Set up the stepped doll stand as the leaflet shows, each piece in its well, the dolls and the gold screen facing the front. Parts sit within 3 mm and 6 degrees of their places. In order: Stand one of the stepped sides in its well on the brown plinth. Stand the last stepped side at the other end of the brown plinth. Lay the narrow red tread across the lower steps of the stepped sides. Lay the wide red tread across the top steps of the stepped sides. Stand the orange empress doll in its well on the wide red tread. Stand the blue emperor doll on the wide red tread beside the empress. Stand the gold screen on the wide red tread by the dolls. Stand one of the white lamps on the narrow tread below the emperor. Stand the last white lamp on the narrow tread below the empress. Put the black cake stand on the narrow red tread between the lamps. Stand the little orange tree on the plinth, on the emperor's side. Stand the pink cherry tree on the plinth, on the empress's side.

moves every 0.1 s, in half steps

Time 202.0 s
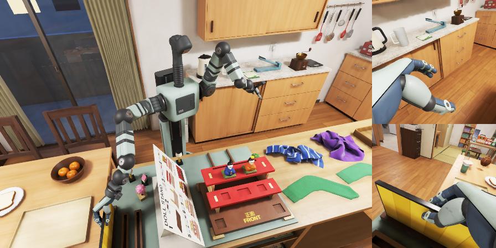C538 R405700343513580441403499477005t513528605i518546606m503546605r489546603e419629437 L622667545564577498496501400066t513500605i520422605m505421605r491466555e551586544

R502466503
R502468503
R500476504
R499484503
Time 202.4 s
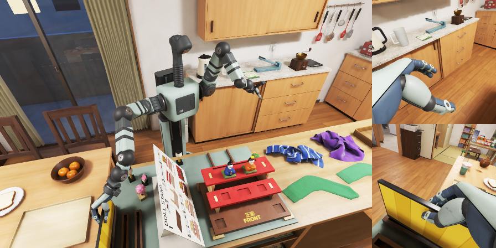C538 R405694343513580441403499477005t513528605i519546606m503546605r489545603e418627439 L622667545564577498496501400066t513500605i520422605m505421605r491466555e551586545

hold
hold
R502498503
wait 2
R503496505t500516495m500498500
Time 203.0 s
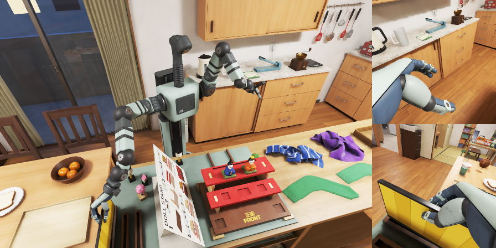C538 R405694343513580441403499477005t513528605i519546606m503546605r489545603e418627439 L622667545564577498496501400066t513500605i520422605m505421605r491466555e551586544

R504496507
hold
R502496503
hold
Ri498490496r501495498
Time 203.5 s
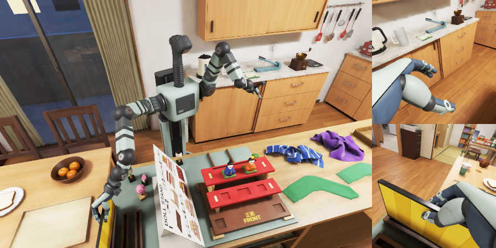C538 R406693343513580441403499477005t513528605i519546606m503546605r489545603e418626439 L622667545564577498496501400066t513500605i520422605m505421605r491466555e551586544

R500492504500502500500
R498478508500508500500
R495460512500514500500
R488440519500524500500
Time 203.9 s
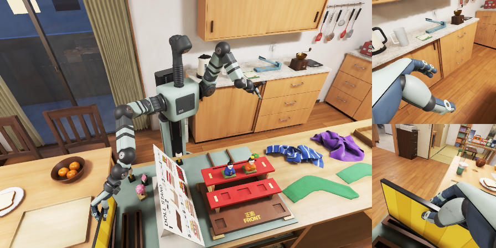C538 R405690344510580441402499482005t513528605i517546606m503546605r490544603e420625439 L622667545564577498496501400066t513500605i520422605m505421605r491466555e551586544

R477428525498532501500
R469424527498536501500
R464424530500538500500
R463426532501540502500
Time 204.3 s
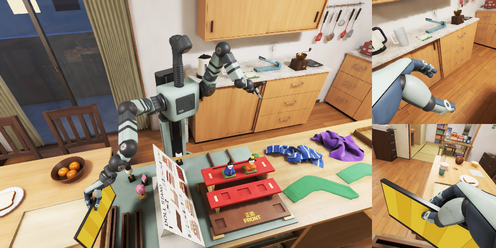C538 R399675349495579439400499506005t513528605i517546606m503546605r490543603e425621440 L622667545564577498496501400066t513500605i520422605m505421605r491466555e551586544

R464428539501540502500
R469430543500540500500e554500494
R473430550498540501500e557498495
R479430556498538501500e555500496
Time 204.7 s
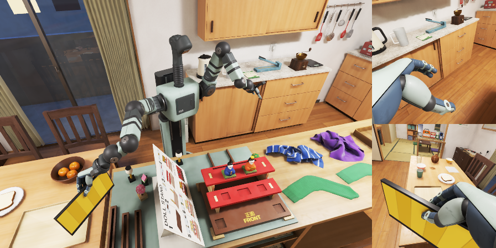C538 R391660357478579443406498535005t513528605i517546606m503546605r490543603e435620439 L622667545564577498496501400066t513500605i520422605m505421605r491466555e551586544

R482432561500538500500e551508496
R484428564500538500500e549514493
R485422563498538501500e544514493
R485416563498538501500t499516494r500496498e538508499
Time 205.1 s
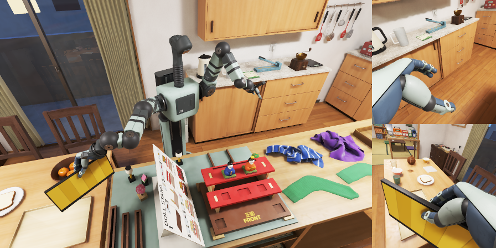C538 R387645369463579451419498559005t513528605i517546606m503546605r490543603e445621438 L622667545564577498496501400066t513500605i520422605m505421605r491466555e551586545

R485410566500536500500e528502500
R483412567500532500500
R484420560500528500500
R485440546500520500500
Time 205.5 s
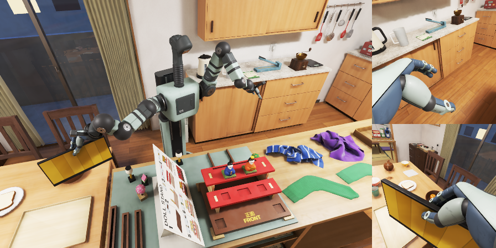C538 R384627382452579461435499576005t513528605i517546606m503546605r489543602e448620439 L622667545564577498496501400066t513500605i520422605m505421605r491466555e551586545

R487460530501512502500
R493480516
hold
hold
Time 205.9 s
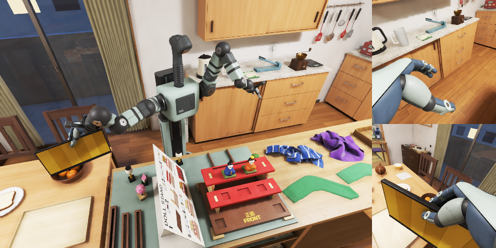C538 R383622385450579464439498579005t513528605i517546606m503546605r489543602e447619440 L622667545564577498496501400066t513500605i520422605m505421605r491466555e551586544

R499498505t498516494i500491496m500499499r501495498
hold
B502503505
B507512518
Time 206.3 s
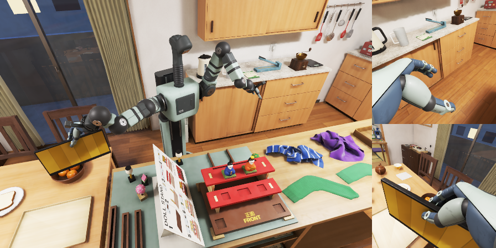C538 R383622385450579463439498579005t513528605i518546606m503546605r489543603e448619440 L622667546564577498496501400066t513500605i520422605m505421605r491466555e551586545

B513523535
B518534551
B521542562
B523546568
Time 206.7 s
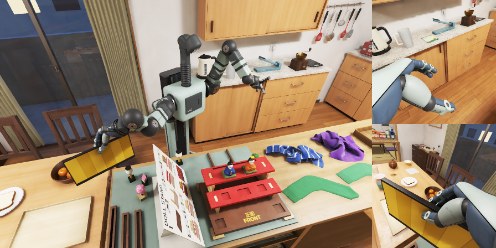C538 R420622375455579457429497570005t513528605i518546606m503546605r489543603e478619438 L635667566564577507510501400066t513500605i520422605m505421605r491466555e566587556

B524546568
B522542563
B518535553
B513525538
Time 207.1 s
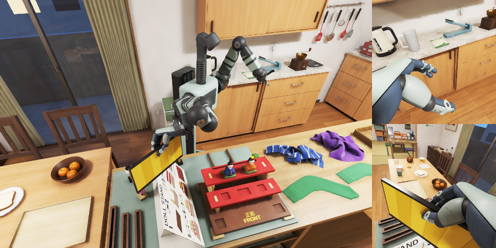C538 R473622370464578450417497556005t513528605i518546606m503546605r489543603e516619442 L650667597561577518528501404066t513500605i520422605m505421605r491466555e581586574

B507513520
B505506511
B510508517
B520517534
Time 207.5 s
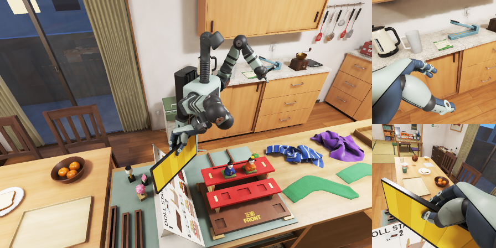C538 R485622369467579448414498551005t513528605i518546606m503546605r489543603e528619444 L650666606561576522533501406066t513500605i520422605m505421605r491466555e585586579

B529527551
B535534563
B538538568
B539538568
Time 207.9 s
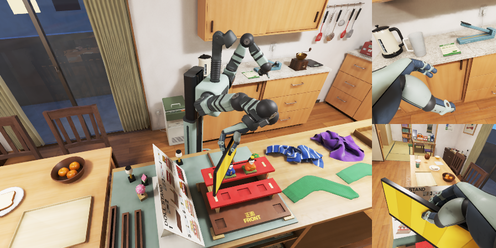C538 R539622370476578443407497536005t513528605i518546606m503546605r489543603e565619451 L661668631555577531548501413066t513500605i520422605m505421605r491466555e600587594

B535534562
B528527551
B520519537
B510510519
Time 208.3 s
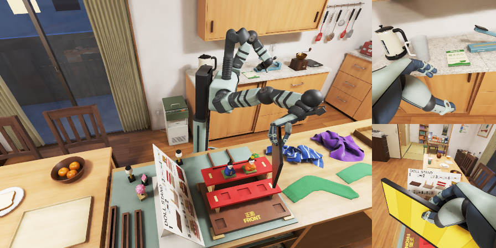C538 R583622379485578440402497521005t513528605i518546606m503546605r489543603e597619461 L663667655550577539561501421066t513500605i520422605m505421605r491466555e608586608

hold
hold
hold
hold
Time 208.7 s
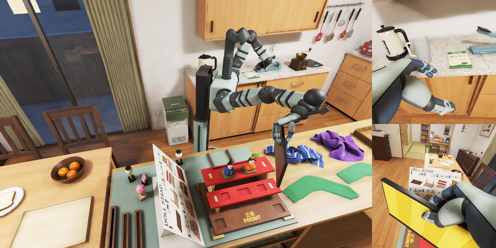C538 R583622378486579440402498520005t513528605i518546606m503546605r489543603e598619462 L662666656550577540562501421066t513500605i520422605m505421605r491466555e609586609

hold
Rt497516494i499491497m501500500r501494497
hold
hold
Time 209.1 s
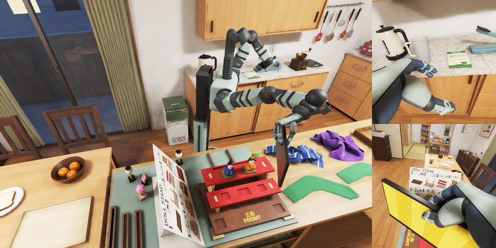C538 R585622379485578440402497520006t513528605i518547606m504546605r489543602e599619462 L663667656550577540562501421066t513500605i520422605m505421605r491466555e609586609

hold
hold
R495490512500506500500
R490482522500512500500
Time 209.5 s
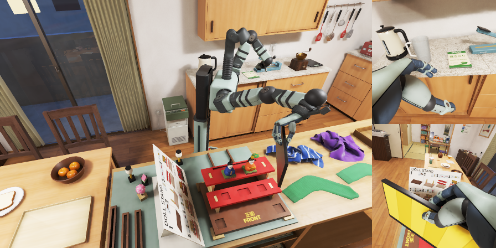C538 R584622379485579440402498522006t512528605i518547606m504546605r489543602e599619462 L663667656550577540562501421066t513500605i520422605m505421605r491466555e609586609

R483476539500522500500
R480474553500530500500
R480472562501534502500
R480476566501536502500e519498526
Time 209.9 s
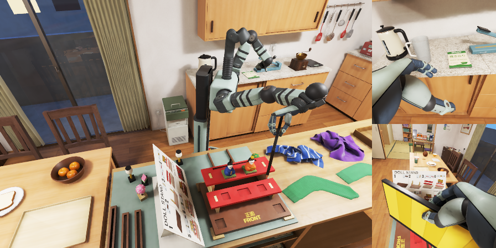C538 R581617389473578444408497540006t512528605i518547606m504546605r489543602e601619464 L663667656550577540562501421066t513500605i520422605m505421605r491466555e609586609

R481484568501538502500e522496534
R481492571502538499500e522498534
R478504570502538499500e525506532
R476516567501538502500i498490496e528514530
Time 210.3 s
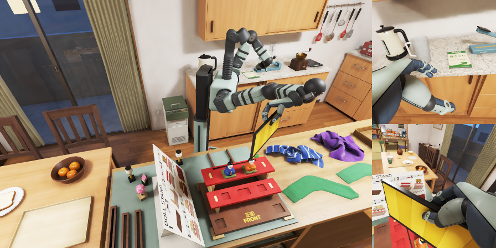C538 R577615403459579454423497563006t512528605i518547606m504546605r489543602e606619472 L663667656550577540562501422066t513500605i520422605m505421605r491466555e609586609

R477532564501538502500
R475546560502538499500
R471560554502536499500e525526520
R465572543503536501500e520524514
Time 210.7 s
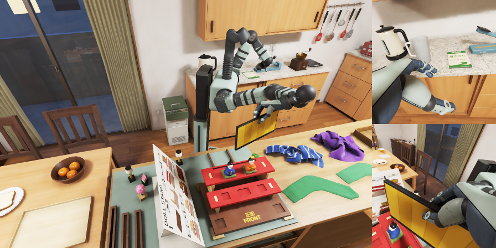C538 R571624416448579467442496582006t512528605i516547606m504546605r489542602e612623477 L663667656550577540562501421066t513500605i520422605m505421605r491466555e609586609

R455582526503536501500
R446584503500534500500
R441582476500528500500
R441580460502524499500e466506436
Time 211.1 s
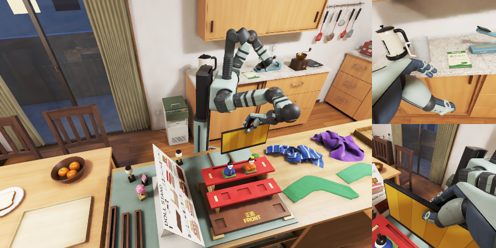C538 R561641418441579481463495593006t512528605i516547606m504546605r489542602e611627472 L663667656550577540562501421066t513500605i520422605m505421605r491466555e609586609

R450580461502518499500e464500445
R464576472500512500500t499516495
R480560486500508500500
R491542496
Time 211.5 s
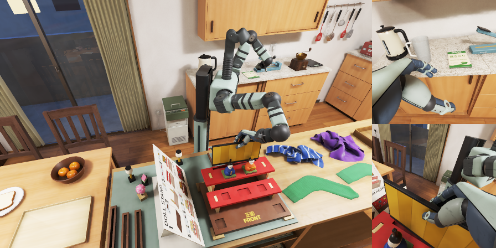C538 R553657411440579488473494596006t512528605i516547606m504546605r489542602e604628462 L663667656550577540562501421066t513500605i520422605m505421605r491466555e609587609

R497520499499502498500
hold
hold
R498498504
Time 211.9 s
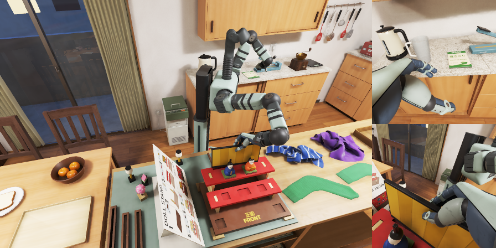C538 R553660411440579488474495597006t512528605i516547606m504546605r489542602e603628461 L663667656550577540562501421066t513500605i520422605m505421605r491466555e609587609

hold
hold
R502500503501496502500
R503504505502494503500
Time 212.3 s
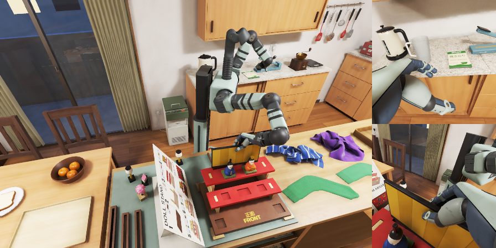C538 R553661411439579488473494596006t512528605i516547606m504546605r489542602e604628461 L663667656550577540562501421066t513500605i520422605m505421605r491466555e609587609

R506506506502492503500
R507504508502492503500
R505504509504492502500
R504506507504490502500
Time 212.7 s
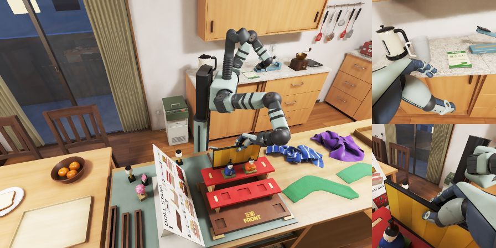C538 R554662412438578486468492594006t512528605i516547606m504546605r489542602e605628463 L663667656550577540562501421066t513500605i520422605m505421605r491466555e609587609

R503506505502492503500
R505504504501494502500
R502502503501496502500
hold
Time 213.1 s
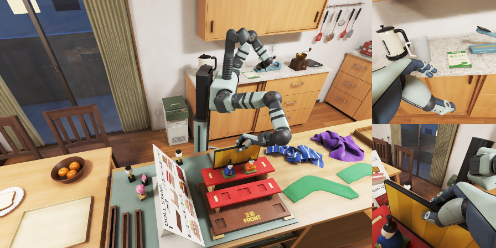C538 R555663412438577484464489593006t512528605i516547606m504546605r489542602e606628465 L663667656550577540562501421066t513500605i520422605m505421605r491466555e609587609

R498498504
hold
hold
R501496502498500501500
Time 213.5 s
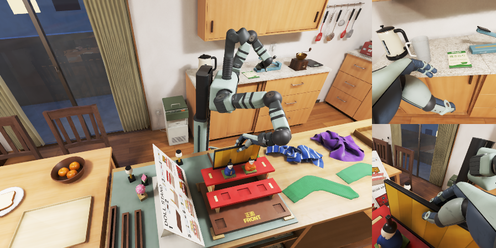C538 R555663412438577484464489593006t512528605i516547606m504546605r489542602e607628465 L663667656550577540562501421066t513500605i520422605m505421605r491466555e609587609

R502492503499500503500
R502490503499500505500
R502492503499502505500
R501498502
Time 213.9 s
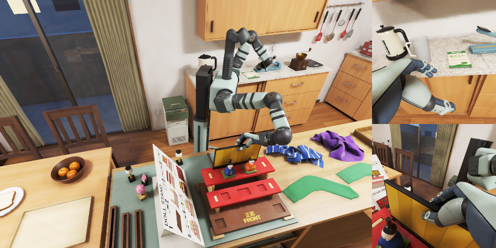C538 R556662413435574484465489593006t512528605i516547606m504546605r489542602e608629466 L663667656550577540562501421066t513500605i520422605m505421605r491466555e609587609

R498504501
R497508502t500516494i501490497m499500500
R498508504
R499506503501500497500
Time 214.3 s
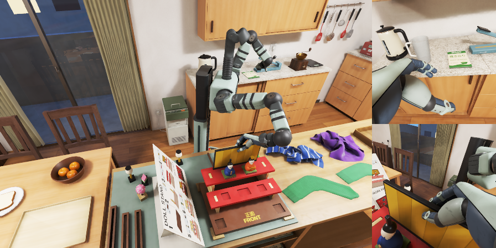C538 R556663413435574484465489593006t513529605i518547606m503547605r489542602e608630465 L663667656550577540562501421066t513500605i520422605m505421605r491466555e609587609

R498504501m500497498
R494504501501500495500
R492502502501500495500
hold
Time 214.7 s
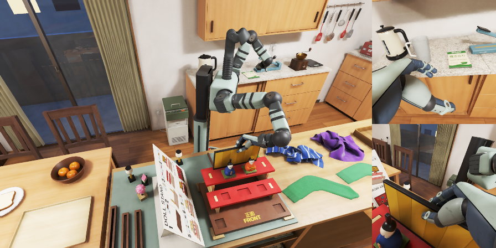C538 R555664412437577485464489593005t513528605i518547606m503546604r489542602e607628465 L663667656550577540562501421066t513500605i520422605m505421605r491466555e609587609

hold
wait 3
R497500502
Rm500499500r502496498
R498498501
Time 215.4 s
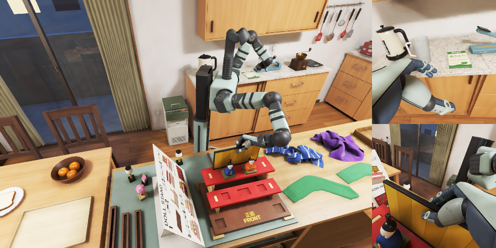C538 R555665412437577485464489593005t513528605i518547606m503546604r489542602e606628464 L663667656550577540562501421066t513500605i520422605m505421605r491466555e609587609

R498498501
Rr500497498
hold
hold
R499504503
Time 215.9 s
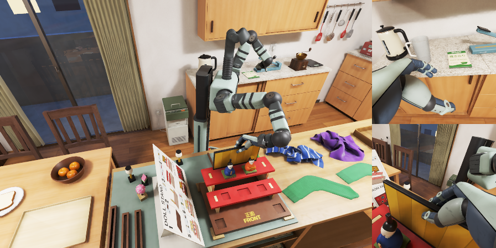C538 R555665412437577485464489593005t513528605i518547606m503546604r489543602e606628464 L663667656550577540562501421066t513500605i520422605m505421605r491466555e609587609

R499506503
R498506501
R498504501
hold
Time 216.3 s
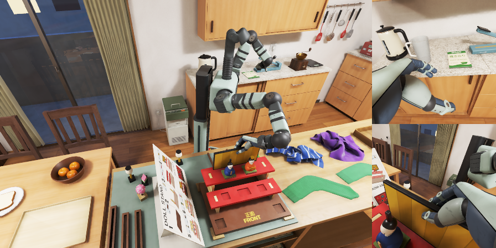C538 R555666412437577485465489593005t513528605i518547606m503546604r489543602e606628464 L663667656550577540562501421066t513500605i520422605m505421605r491466555e609587609

R498500504499498498500
hold
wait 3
R498500501t499512496i499492497r501498499
Rt499504499i500497499m500499500r500499500
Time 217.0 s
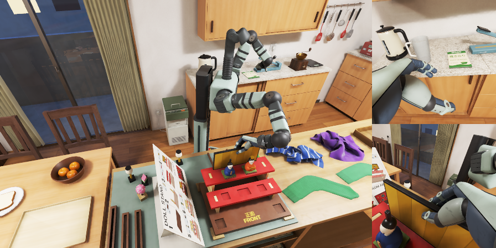C538 R555666412438577484464490593005t513528605i518547606m503546604r489543602e606627464 L663667656550577540562501421066t513500605i520422605m505421605r491466555e609587609

Rt500499500i500501500m500501500r500501500
hold
Ri500501500m500502500r500501500
Rt500499500i500501500r500501500
Rt500497500i500503500m500503500r500503500
Rt500494499i500508499m500507500r500507500
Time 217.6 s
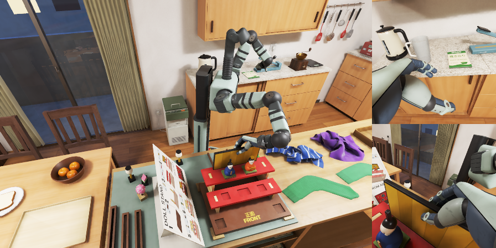C538 R555666412438577484464490593011t513525605i518549607m503548605r489545602e606627464 L663667656550577540562501421066t513500605i520422605m505421605r491466555e609587609

Ri499509499m500508501r500512500
Rt500498500i499506499
hold
Rt500501500
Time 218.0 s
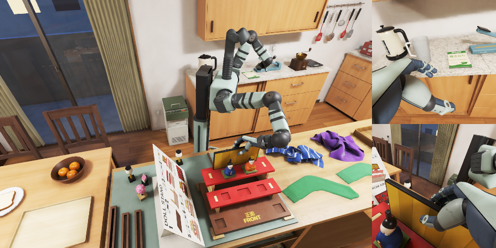C538 R555666412438577484464490593023t513521605i518557605m503556605r489556602e606627464 L663667656550577540562501421066t513500605i520422605m505421605r491466555e609587609

Ri500499500
hold
hold
R505488504t500497500i500503500m500504500r500504500
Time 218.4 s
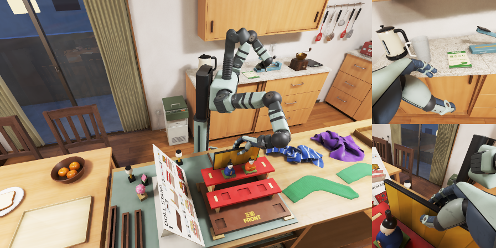C538 R555666412438577484464490593022t513522604i517556605m503556606r489557602e606627464 L663667656550577540562501421066t513500605i520422605m505421605r491466555e609587609

R510476506t500496500i500504500m500505500
R518466508
R520460507
R517464506
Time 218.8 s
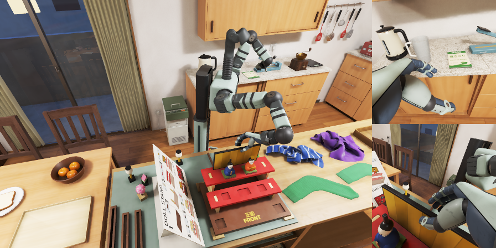C538 R558660413438577484464490593029t513518604i517560605m503561606r489561602e608629467 L663667656550577540562501421066t513500605i520422605m505421605r491466555e609587609

R513472506
hold
R499494503
hold
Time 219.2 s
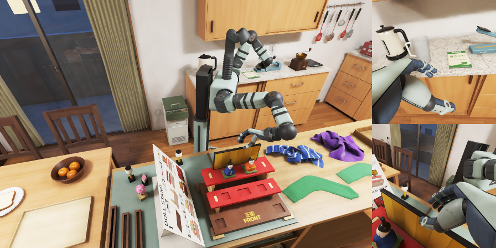C538 R560657414438577484464490593030t513518604i517560605m503561606r489561602e610630468 L663667656550577540562501421066t513500605i520422605m505421605r491466555e609587609

hold
hold
hold
Rt500499500i500502500
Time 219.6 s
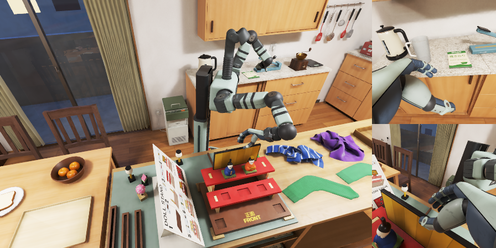C538 R560657414438577484464490593030t513518604i517560605m503561606r489561602e610630468 L663667656550577540562501421066t513500605i520422605m505421605r491466555e609587609

Rt500493501i501509501m501504500r501496498
Rt500483501i501516501m501514501r501484489
Rt500476500i502523500m502523501r502475472
Rt500478498i502520498m502523499r502478461
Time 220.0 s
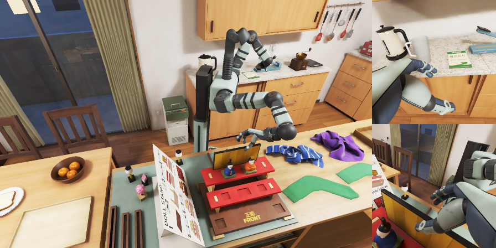C538 R560657414438577484464490593061t513503606i519578607m504574607r490543589e610630468 L663667656550577540562501421066t513500605i520422605m505421605r491466555e609587609

Rm501515498r501491468
Rr500499482
hold
Rm500501500
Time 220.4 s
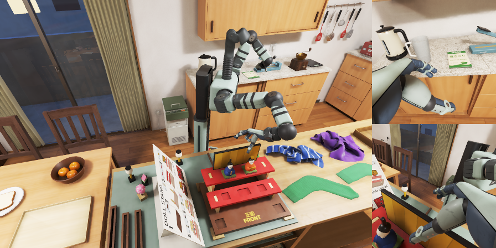C538 R560657414438577484464490593081t513490603i520589604m505589605r491534556e610630468 L663667656550577540562501421066t513500605i520422605m505421605r491466555e609587609

R501496502500498500500t500503501i500496501m500496500
R503490501499492503500t500506501i500493501m500492500
R506482499499484503500t500510501i500491500m500489500
R509476495498476504500t500511500i500493499m500489500
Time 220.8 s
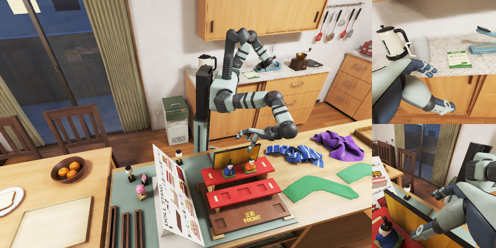C538 R561655413438576481459489590072t513496605i520580607m505582605r491534556e610629470 L663667656550577540562501421066t513500605i520422605m505421605r491466555e609587609

R509474488498470504500t500510500i500495498m500495500
R508476482498466504500t500504500i500499499m500495500
R503480477498464504500t500503500i500497500
R500484475497464502500t500504500i500498500m500498500r500500499
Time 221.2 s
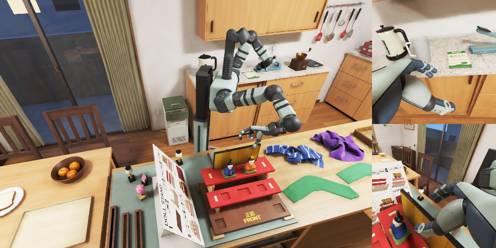C538 R563650409443574465439489578058t513504604i520575605m505574605r491534556e610623476 L663667656550577540562501421066t513500605i520422605m505421605r491466555e609587609

R498488471497464502500t500509500i500496500m500497500r500500498
R497492470498464501500t500501500i500499500m500499500r501500500
R495496471498462501500t500498500
R493496472499462498500r500500501
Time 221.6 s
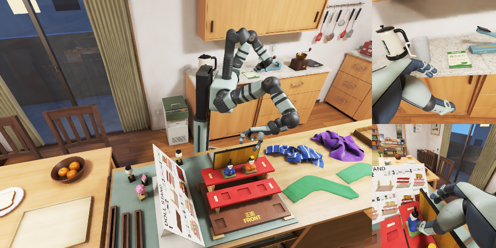C538 R563649402453573450420490560052t513508605i520572605m505572605r492534555e606613480 L663667656550577540562501421066t513500605i520422605m505421605r491466555e609587609

R493498472499464498500
R494502469502464499500
R493504467503464498500
R495504466503464498500
